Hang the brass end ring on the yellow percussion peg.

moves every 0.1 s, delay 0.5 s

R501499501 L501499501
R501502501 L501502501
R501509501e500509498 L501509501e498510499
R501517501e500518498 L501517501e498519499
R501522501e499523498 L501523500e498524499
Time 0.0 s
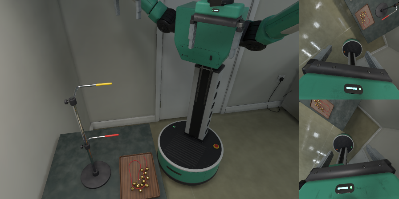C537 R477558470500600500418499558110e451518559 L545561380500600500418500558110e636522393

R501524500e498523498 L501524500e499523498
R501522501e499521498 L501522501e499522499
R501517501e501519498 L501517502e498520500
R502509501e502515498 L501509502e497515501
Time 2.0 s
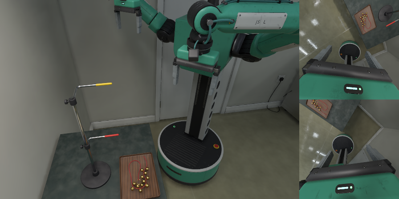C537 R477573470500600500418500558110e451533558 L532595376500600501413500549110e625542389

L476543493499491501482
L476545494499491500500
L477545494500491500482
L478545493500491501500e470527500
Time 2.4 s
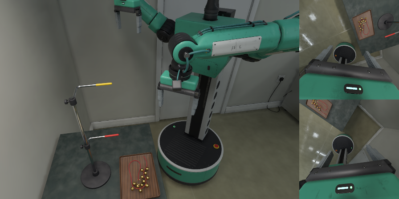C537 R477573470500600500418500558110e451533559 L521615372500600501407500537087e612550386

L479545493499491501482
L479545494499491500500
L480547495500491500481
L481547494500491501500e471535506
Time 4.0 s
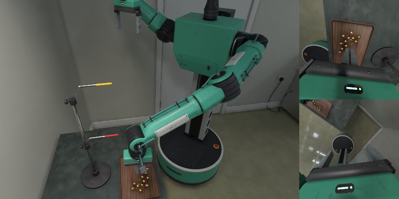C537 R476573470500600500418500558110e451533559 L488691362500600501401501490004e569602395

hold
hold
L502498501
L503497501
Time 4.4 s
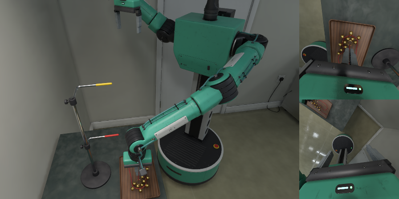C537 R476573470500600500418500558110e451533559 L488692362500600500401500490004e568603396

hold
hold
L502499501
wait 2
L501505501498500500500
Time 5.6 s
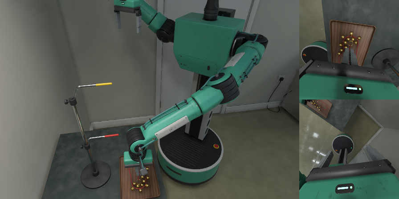C537 R477573470500600500418500558110e451533559 L488694363500600498401500490004e568604396

L502504500500500500509
hold
L501499501
hold
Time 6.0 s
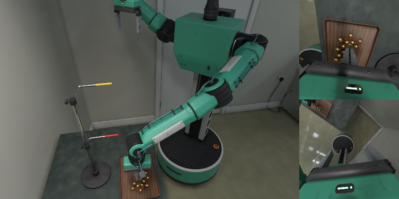C537 R476573470500600500418500558110e451533559 L487704362501600493401500490004e566613399

L502499501500500500521
L502499499
L502500498
L501502498
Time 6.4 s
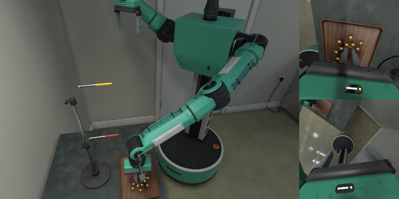C537 R477573470500600500418500558110e451533559 L487707362501600493401500490013e565614400

L502503499
L502503500
L502503500
hold
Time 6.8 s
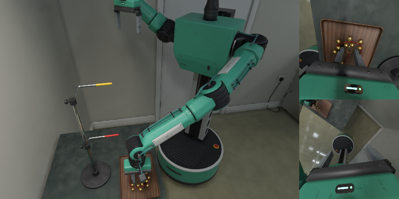C537 R477573470500600500418500558110e451533559 L487707361501600493401500490034e565615401

hold
hold
hold
hold
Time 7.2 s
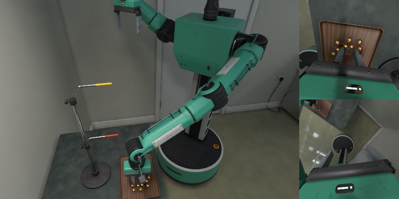C537 R477573470500600500418500558110e451533559 L487708361501600493401500490033e564617402

L502502500500500501500
L502502501500500501486
hold
hold
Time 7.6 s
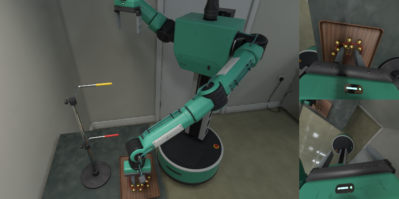C537 R477573470500600500418500558110e451533559 L487708361501600493401500490033e564617402

L502502501
hold
hold
L502493502
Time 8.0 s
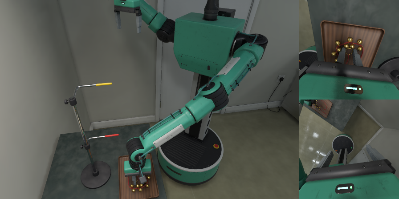C537 R477573470500600500418500558110e451533559 L487708361500600493401499490024e565617401

L502481503
L501468504500502502500
L501461505499504504500e513465483
L501473504499503503500e508476491
hold
L501500501
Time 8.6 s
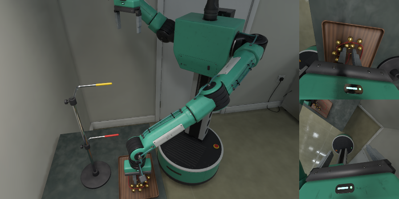C537 R476573470500600500418500558110e451533559 L487705361500600493401499490019e566613399

L501499500
hold
hold
L501506500502500499507
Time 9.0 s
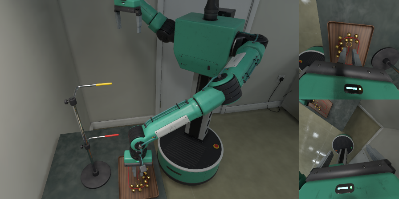C537 R477573471500600500418500558110e451533559 L487695363496600492400495494019e571603394

L500514498504500498512
L500521498504500498500
L500523499503500499500
L501520500
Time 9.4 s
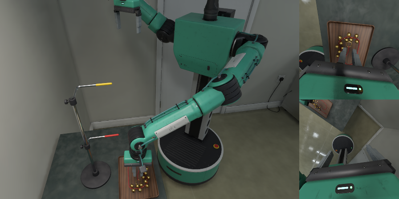C537 R477573470500600500418500558110e451533559 L487695363496600492400496494019e571603394

L502514501
L502509501500500500500
L502507501
L502505501
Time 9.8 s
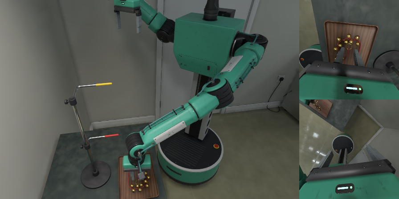C537 R476573470500600500418500558110e451533559 L486703362499600498400499494031e566613400

L502504501
hold
hold
L502504501500500500488
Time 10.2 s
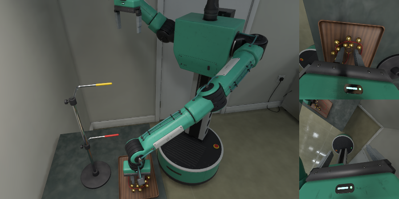C537 R477573470500600500418500558110e451533559 L486708361499600499400499494031e563619403

hold
hold
hold
hold
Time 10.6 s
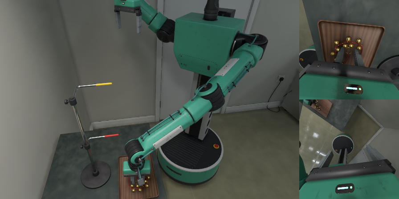C537 R477573471500600500418500558110e451533559 L486708361499600498400499494031e563620404

hold
L502492501
L502480502
L501464503500502503500e515467478
L501455505499505506500e522458474
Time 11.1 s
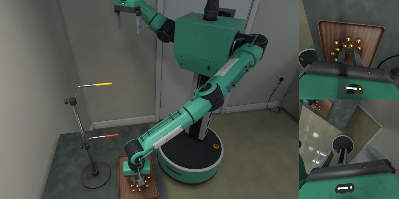C537 R477573470500600500418500558110e451533559 L486708361499600499400499494024e562620405

L502455506499509509500e528462474
L501461506498512512500e529468477
L500466506498512514500
L500466507497512514500
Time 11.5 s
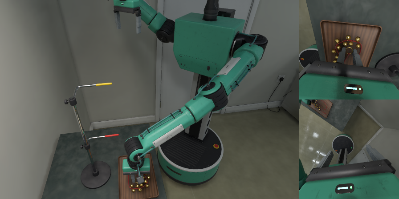C537 R476573470500600500418500558110e451533559 L486701362498600498400498495024e567611398

L500467509496513513500
L500466509495513513500
L500467509495512513500e525482491
L499467509494511513500
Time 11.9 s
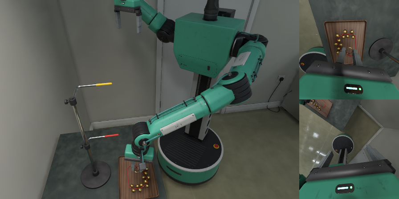C537 R477573470500600500418500558110e451533559 L486684364481598496402481511024e580595387

L499468510493511513500
L499468511493511513500
L500469511493511513500
L500468511492511513500e518487497
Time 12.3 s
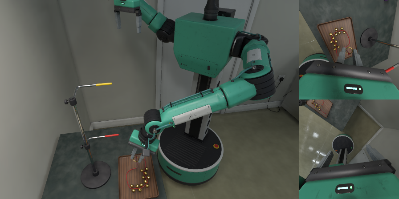C537 R477573470500600500418500558110e451533559 L485670368461592495412464530024e593586382

L499468512491510513500e517487498
L499468512490509513500e515488499
L499469513490509513500
L499469513490509512500
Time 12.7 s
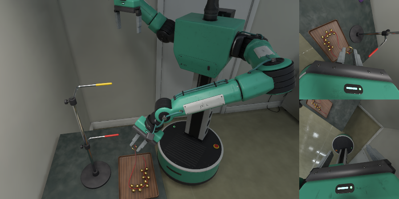C537 R477573470500600500418500558110e451533559 L484656373443582493426453549023e604580379

L498469514489508512500
L498469514488508513500
L498470514488507513500
L498470514488507513500
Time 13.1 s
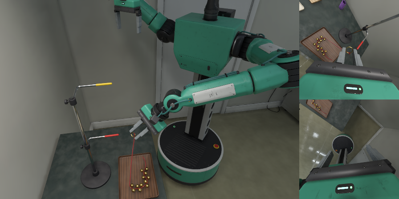C537 R477573470500600500418500558110e451533559 L484643378427568492444449565023e611573378

L498470515488506513500
L498470515487505513500
L497470515487505513500
L497470516487504513500e502522498
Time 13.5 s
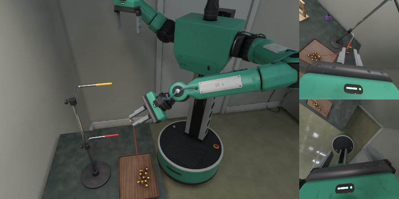C537 R477573470500600500418500558110e451533559 L482629384415552491462453580023e618576377

L496472516487504512500e498522499
Re500500497 L494473517488503511500e495521500
L492473517490502509500
L490474517492501507500
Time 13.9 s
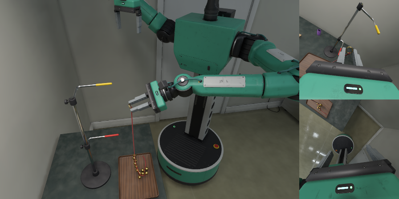C537 R477573470500600500418500558110e451533559 L481617390406533490478464590023e623587375

L488480512496500504500
L488488507499500502500
L492494503
hold
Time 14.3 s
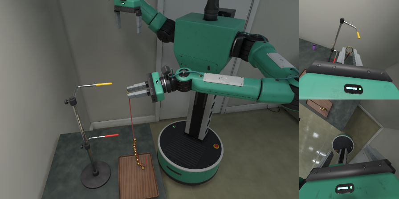C537 R477573470500600500418500558110e451533559 L478605397402516490487477596023e621594374

hold
hold
hold
hold
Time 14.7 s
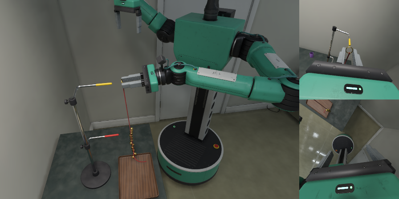C537 R476573470500600500418500558110e451533559 L473600401401512490488481597023e615594375

hold
hold
hold
hold
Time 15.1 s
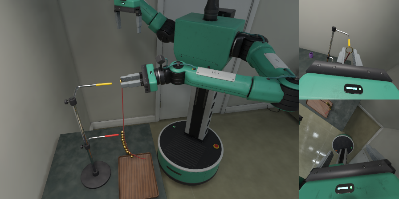C537 R477573470500600500418500558110e451533559 L473599401401512490488481597023e615594375

hold
hold
hold
hold
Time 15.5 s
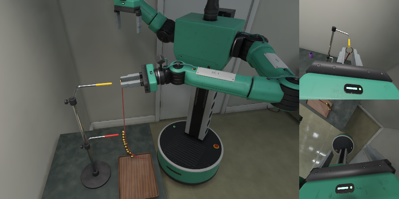C537 R477573470500600500418500558110e451533559 L473599401401512490488481597023e615594375

hold
hold
hold
hold
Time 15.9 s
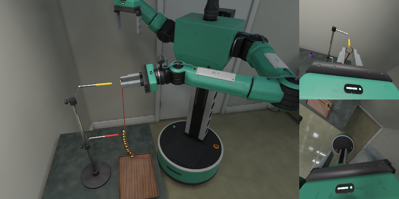C537 R477573470500600500418500558110e451533559 L473599401401512490488481597023e615594375

hold
hold
L495500501
L489502501
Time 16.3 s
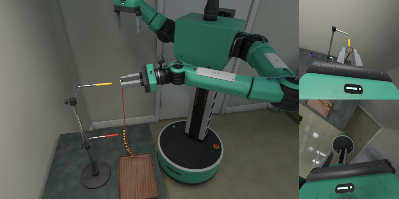C537 R477573470500600500418500558110e451533559 L473599401401512490488481597023e615594375

L486503500
L486502499
L488500499e486499503
L490499499e490497502
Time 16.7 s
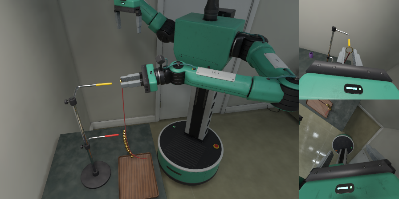C537 R477573470500600500418500558110e451533559 L472600401401512490488481597023e614594375

L489498499
L488499499
L487500498
L487500498
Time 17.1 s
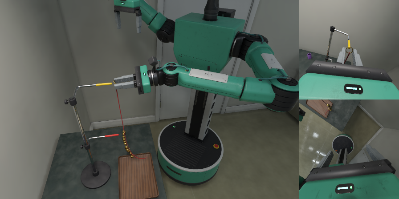C537 R476573470500600500418500558110e451533559 L465601400401512490488480597023e608595376

L490501498
L493503499
hold
hold
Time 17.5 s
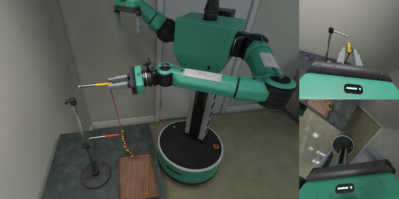C537 R477573470500600500418500558110e451533559 L459601399401512490488481597023e603594378

hold
hold
hold
hold
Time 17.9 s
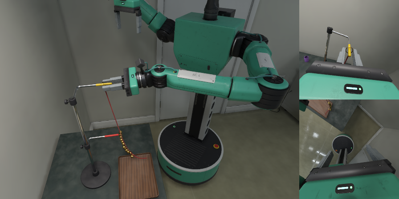C537 R476573470500600500418500558110e451533559 L456602399401512490488481597023e600595379

hold
hold
L501499501500500500524
hold
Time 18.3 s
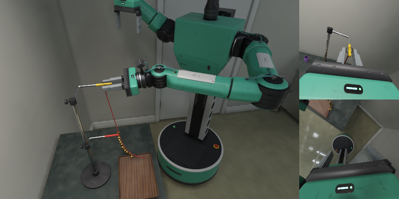C537 R477573470500600500418500558110e451533559 L456602399401512490488481597023e600595379

hold
hold
L502499500500500500510
L507499501
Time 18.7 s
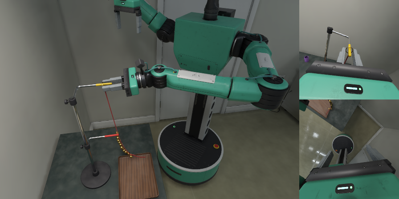C537 R477573470500600500418500558110e451533559 L456602399401512490488481597036e600595379

L514499502500500501504
L523499504
L530498506500500500504e525499493
L535498506e528497494
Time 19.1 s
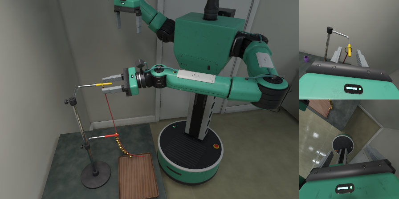C537 R477573470500600500418500558110e451533559 L456602399401513490488481597057e600595379

L537498506500501500503e532499494
L536499506e529502496
L533499506e527504497
L526499505e522501498
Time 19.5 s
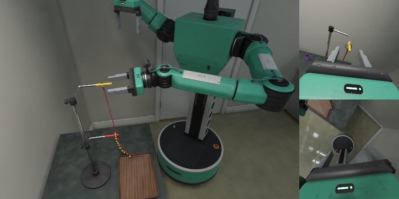C537 R477573470500600500418500558110e451533559 L464602400401512490488481597065e607596377

L518499503
L510499502
hold
hold
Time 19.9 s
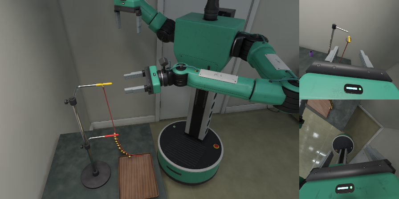C537 R477573470500600500418500558110e451533559 L479602403401512490488480597068e621596374

hold
hold
L501499501
hold
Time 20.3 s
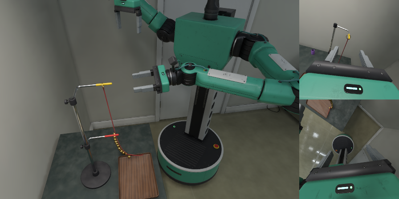C537 R477573470500600500418500558110e451533559 L484602403401512491488480597068e625596374

hold
hold
hold
hold
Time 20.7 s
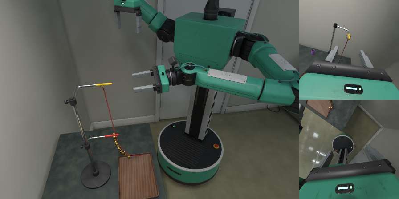C537 R477573470500600500418500558110e451532559 L484602403401512491488480597068e625596374

hold
hold
hold
hold
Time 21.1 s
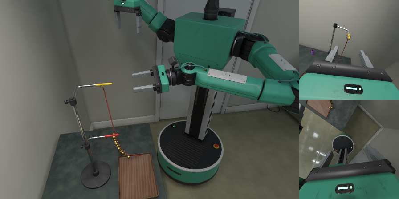C537 R477573470500600500418500558110e451532559 L484602403401512491488480597068e625596374

hold
hold
hold
hold
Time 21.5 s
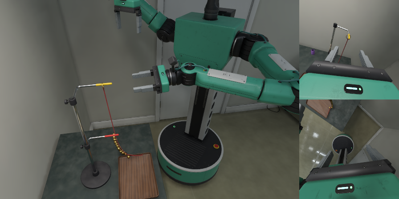C537 R477573470500600500418500558110e451532559 L484602403401512491488480597068e625596374

hold
hold
hold
hold
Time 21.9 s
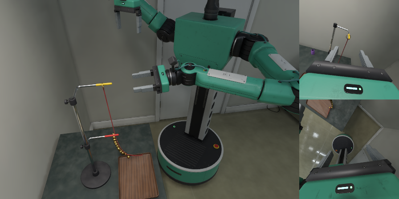C537 R477573470500600500418500558110e451533559 L484602403401512491488480597068e625596374

hold
hold
hold
hold
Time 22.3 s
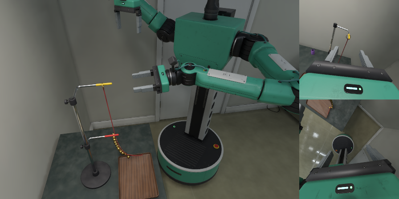C537 R477573470500600500418500558110e451533559 L484602403401512491488480597068e625596374

hold
hold
hold
hold
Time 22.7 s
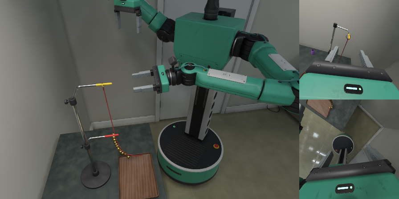C537 R477573470500600500418500558110e451533559 L484602403401512491488480597068e625596374

done
